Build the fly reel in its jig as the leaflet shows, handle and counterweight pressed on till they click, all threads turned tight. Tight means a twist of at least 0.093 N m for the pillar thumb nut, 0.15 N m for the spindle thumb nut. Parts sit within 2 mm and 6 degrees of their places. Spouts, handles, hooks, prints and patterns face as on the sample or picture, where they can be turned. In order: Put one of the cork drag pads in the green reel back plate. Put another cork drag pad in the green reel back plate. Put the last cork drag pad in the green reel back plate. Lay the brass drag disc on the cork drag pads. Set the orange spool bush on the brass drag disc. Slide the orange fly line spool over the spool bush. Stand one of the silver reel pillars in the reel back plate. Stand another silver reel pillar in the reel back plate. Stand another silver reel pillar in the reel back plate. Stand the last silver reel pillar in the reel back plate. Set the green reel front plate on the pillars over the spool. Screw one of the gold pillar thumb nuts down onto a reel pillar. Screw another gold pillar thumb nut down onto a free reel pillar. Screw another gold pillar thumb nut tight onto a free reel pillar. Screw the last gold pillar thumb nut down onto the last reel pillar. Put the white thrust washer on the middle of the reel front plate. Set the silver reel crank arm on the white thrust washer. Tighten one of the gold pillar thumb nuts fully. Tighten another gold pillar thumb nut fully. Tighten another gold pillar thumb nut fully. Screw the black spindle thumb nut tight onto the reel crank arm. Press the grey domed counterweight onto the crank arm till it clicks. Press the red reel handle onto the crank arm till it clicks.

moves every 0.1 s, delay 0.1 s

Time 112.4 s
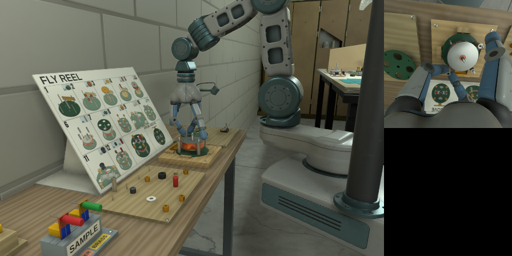C515 R495565483500600500414500450006t500488657i607500650m500513658r393500650e552464457

R500508500
hold
hold
Rt500502499m500496498
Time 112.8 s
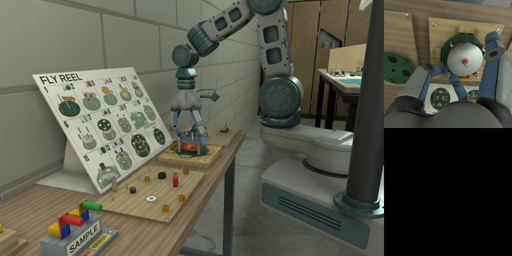C515 R495567483500600500414500450006t500488657i607500650m500513657r393500650e551465457

Rt500501500m500499500
Rt500498500m500502500
Rt500496500m500504500
Rt500496500m500504500
Rt500497500
Rt500498500i508500495r492500495
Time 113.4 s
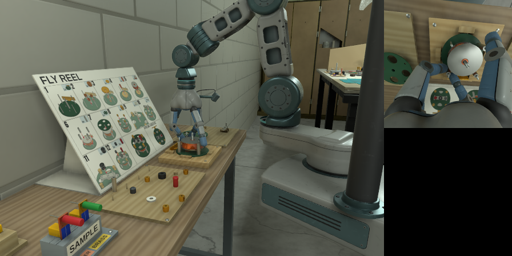C515 R495568483500600500414500450014t500484658i607500650m500517658r393500650e551465457

Ri512500492r487500492
R500497500t500499500i514500490r487500491
R500492500i510500492r490500493
R498484497500502500500i506500495r494500495
